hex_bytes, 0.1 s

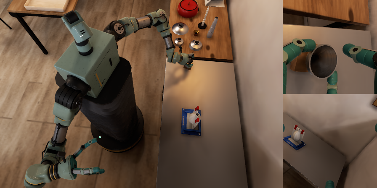R -204 798 95, 96 7 26, 26 4 -96, 142, tips 0 -82 147, 71 41 147, -71 41 147. L 350 1205 892, 68 64 36, 57 -77 30, 54, tips 0 31 146, 34 -14 147, -34 -14 147. Base. Camera 1290, -3 90 44, 100 3 0

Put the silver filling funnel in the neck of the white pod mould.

8008008008008008000008008008008008008008008008008058147F9800800800B5E8008008007ED7E97FF81D7DC7FC800800800
